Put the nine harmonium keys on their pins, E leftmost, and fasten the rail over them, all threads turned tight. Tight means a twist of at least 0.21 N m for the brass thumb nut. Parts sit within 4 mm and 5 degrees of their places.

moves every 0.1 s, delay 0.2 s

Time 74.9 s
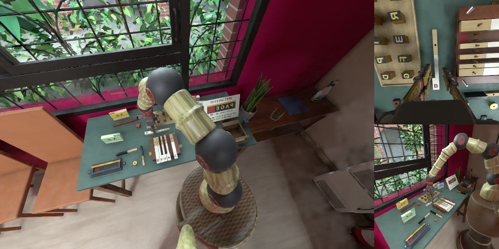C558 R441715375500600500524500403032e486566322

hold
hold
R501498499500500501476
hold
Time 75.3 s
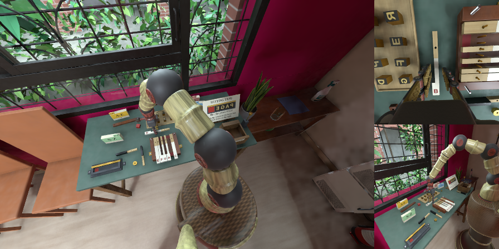C558 R442718375501600500524500403032e486567323

hold
hold
hold
hold
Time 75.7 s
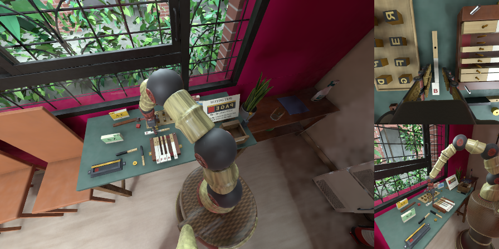C558 R442718375500600500524500403032e486567323

hold
hold
hold
hold
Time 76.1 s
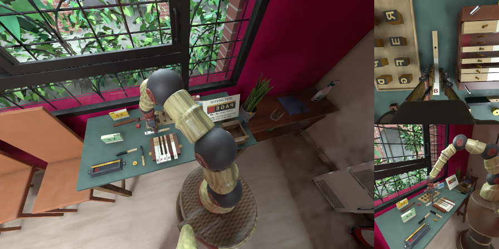C558 R442718375500600500524500403012e486567323

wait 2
R501492500500499500500
R501486500500497500500
R501479500500492500500
R502477498499487500500
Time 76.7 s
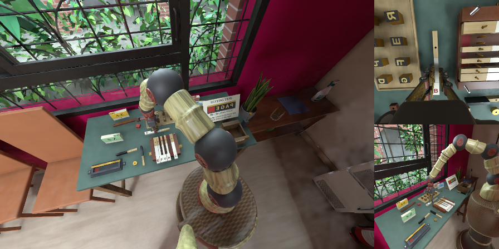C558 R442716375500600500525500403012e486567323

R502471499500482500500
R503467498500478500500
R508466492500473500500
R515471485499469500500
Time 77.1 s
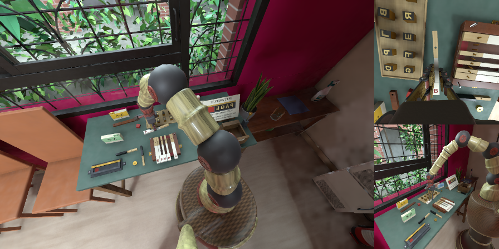C558 R443705375500600500548500412012e490560318

R524482475499467500500
R531493468499466500500
R535500463499466500500
R536502461499466500500
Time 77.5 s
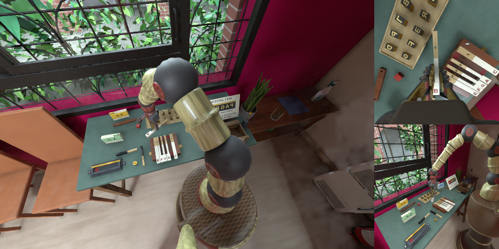C558 R450697366499600500581500441012e497551311

R536501461498467500500
R535501462498467499500
R532501466499470499500
R528502469499473499500
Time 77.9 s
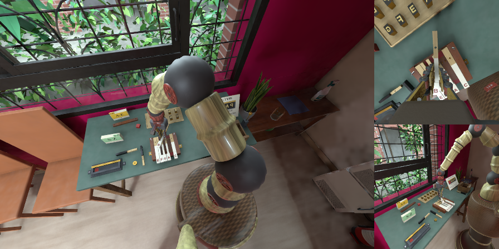C558 R462698353499600498598500478012e503547304

R522504477499477500500
R516507484499481500500
R509508492499487500500
R504506497500493500500
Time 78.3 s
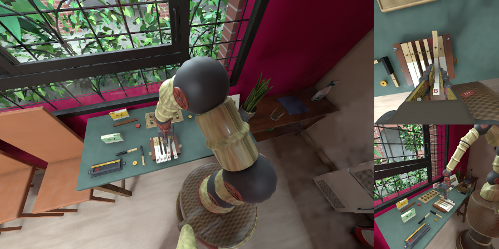C558 R472701342500600497599500517012e508544298

R501503499500496500500
R501502499
R501500499500499500500
hold
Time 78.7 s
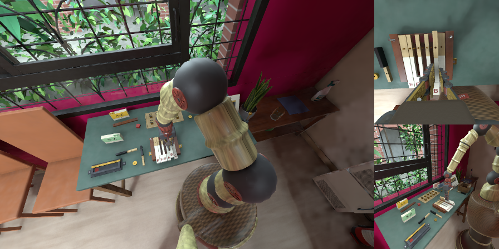C558 R473703340501600497597500525012e508545299

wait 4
R502500500
R502502500
R502503500
R501503500
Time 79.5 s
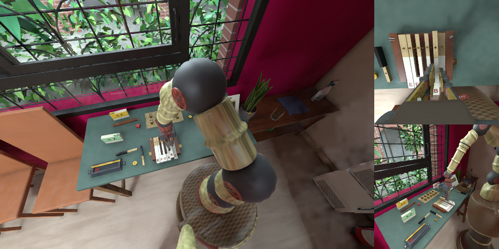C558 R473704341501600497597500525012e507545300

R501503499
R501504499
R501504499
R501503500
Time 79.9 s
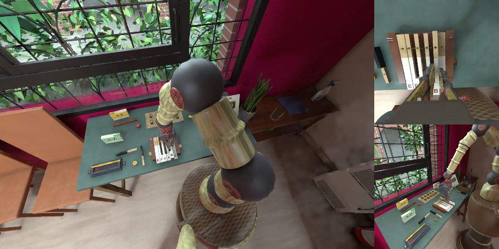C558 R473706340501600497597500525012e506546300

R501503500
R501503500
R502503499
R502503499
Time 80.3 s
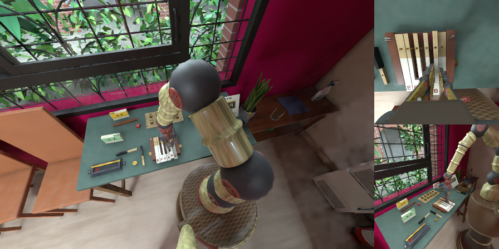C558 R473708341501600497597500525012e505547302

R502504499501500500500
R501504499502500501500
R501503499503500501500
R501501499
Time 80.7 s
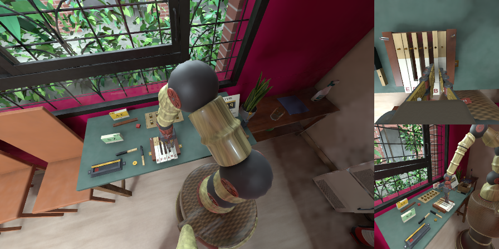C558 R473710340501600498597500525012e504548302

hold
hold
R501499500500500500510
R501499500500500500505
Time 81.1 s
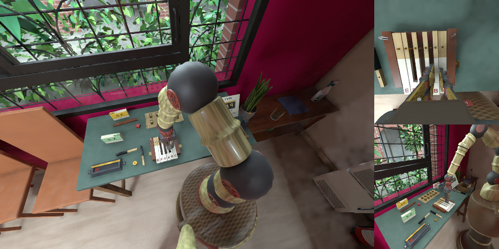C558 R473711340500600500597500525012e504549302

hold
hold
hold
hold
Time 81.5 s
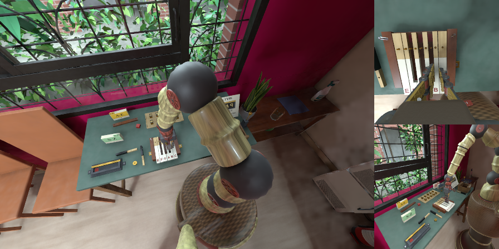C558 R473711340500600500597500525019e504549302

hold
hold
R502490499500500501515
R503483500
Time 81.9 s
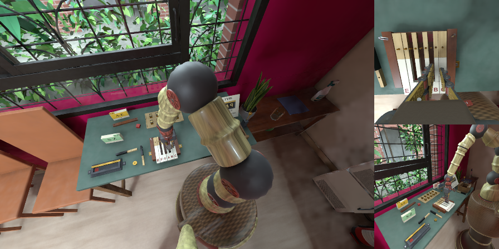C558 R473711340500600500597500525017e504549302

R507481501
R514486501
R527494503
R541499506500501499500
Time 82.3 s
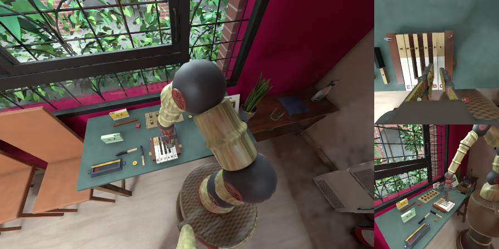C558 R476705341500600500597501525023e508545299

R556503507
R565503508
R570503508
R571504508501501499500
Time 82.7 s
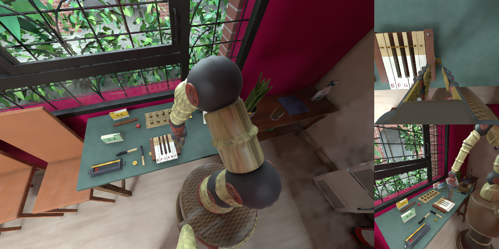C558 R495706343500600499597501524032e517544300

R570504508
R570504508
R570504509500501499500
R569504509
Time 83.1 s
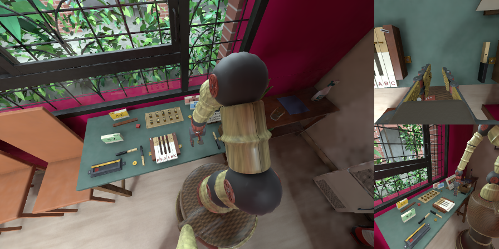C558 R519707346499600500597501523032e526544301

R565503508500501498500
R558503506
R544502504
R530501503
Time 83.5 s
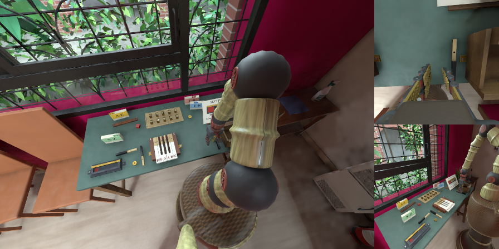C558 R544709349498600500597502522032e538545305

R515500501
R505499500
hold
hold
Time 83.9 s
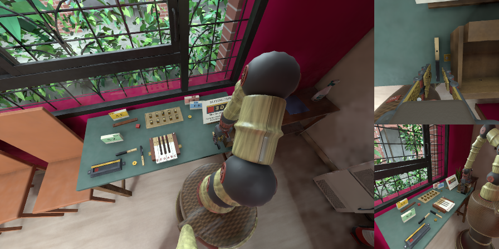C558 R555710350499600500598501522032e545546307

hold
hold
hold
R499499498
hold
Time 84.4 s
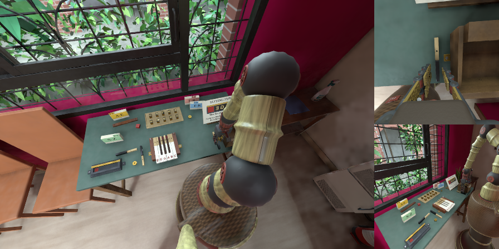C558 R555710350500600500598500522032e545546307

hold
R499498499
hold
hold
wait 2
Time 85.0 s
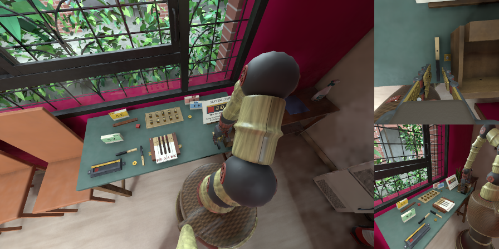C558 R555710350500600500598500522032e544546307

hold
R502505499
R503511500501501500500
R503514499
R501511500
R500506499
hold
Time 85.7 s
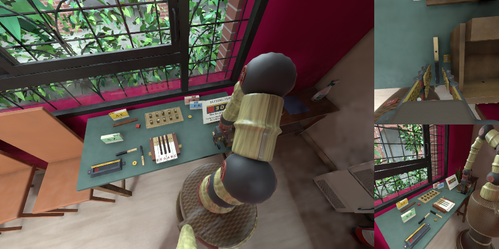C558 R556715350500600500598500521032e546550311

hold
R500498498500500500476
hold
R500499499
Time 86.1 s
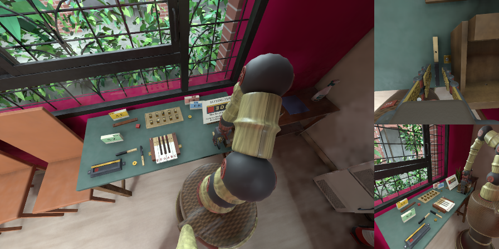C558 R556716350500600500598500521032e546550311

hold
hold
hold
hold
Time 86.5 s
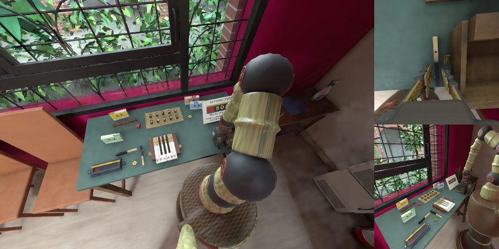C558 R556716350500600500598500521023e546550311

hold
hold
hold
R500490499
R498483499
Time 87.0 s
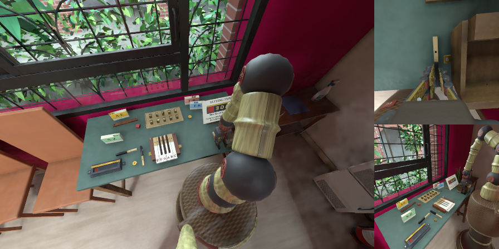C558 R556716350500600500598500521012e546550311

R490481498
R478485495
R462487494
R449486493499499500500
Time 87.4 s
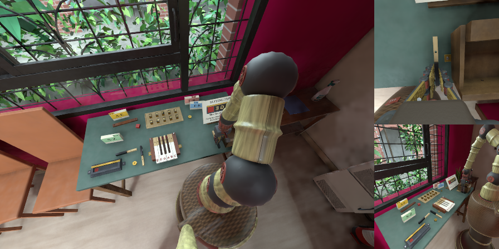C558 R552710350500600500598500521012e542546306

R439484492
R435483491
R433483490
R433483490499499502500
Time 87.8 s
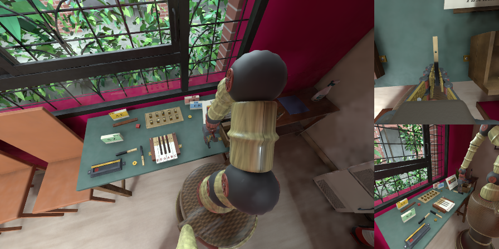C558 R530705348502600500598498522012e532542300

R433482491
R433482491
R433483491
R432483491498500502500
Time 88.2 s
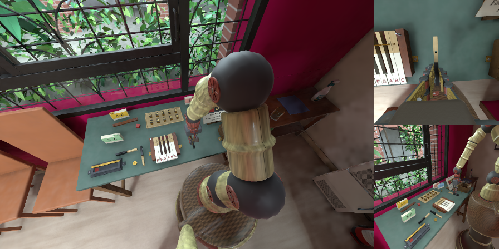C558 R503698345502600499597498523012e522540294

R433483491
R433483491498499502500
R437488492
R442495492
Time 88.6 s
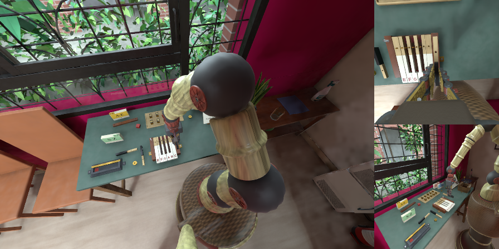C558 R480693342502600498597498523012e516539293

R455510494
R469523496
R485526498
R495520499
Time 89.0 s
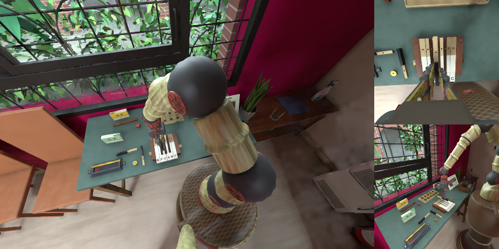C558 R459693340502600498597499524012e506541294

R500511500500500501500
R501507499
hold
hold
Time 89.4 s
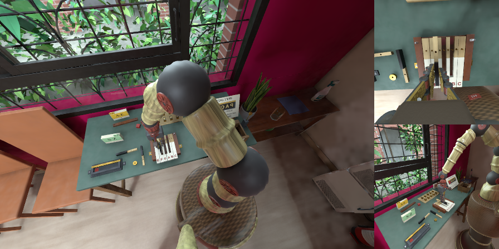C558 R456701339501600497597500524012e499546299

hold
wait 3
R503498500
hold
hold
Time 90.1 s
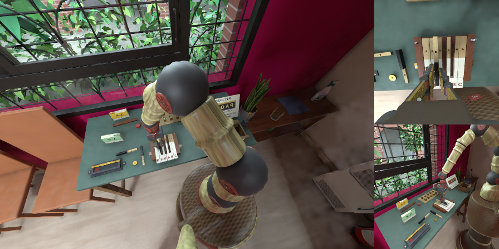C558 R456702339501600497597500524012e499546299

hold
R501499500
hold
hold
hold
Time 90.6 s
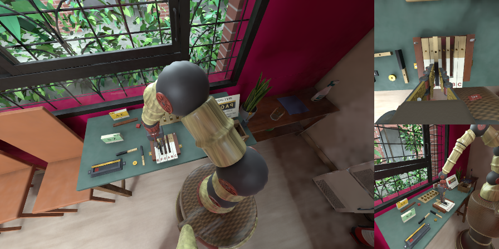C558 R456702339501600497597500524012e499546299

R502499499
R501501499500499500500
R501503499
R501504500
R501504500
R501503500
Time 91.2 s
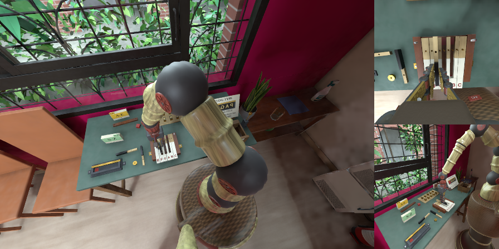C558 R456703339501600497597499525012e498547300

R501503500
R501503500
R501503500
R501503499
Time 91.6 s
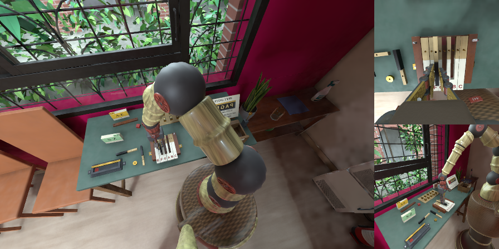C558 R456705339501600497597499525012e497548301

R501504499
R501504499
R502504500501500501500
R502504499
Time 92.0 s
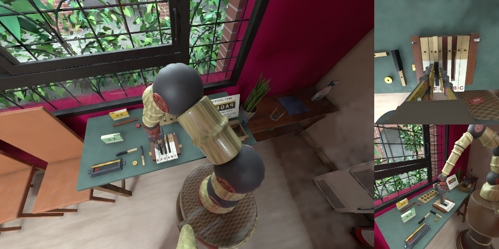C558 R456707339501600497597500525012e496550302

R502504499502500501500
R501504499
R501503499502500501500
hold
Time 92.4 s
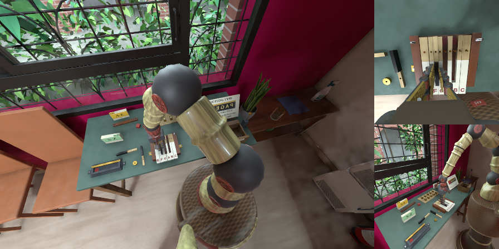C558 R456709339500600498597500525012e496550302

hold
R501498500500500500500
hold
R501499500500500500510
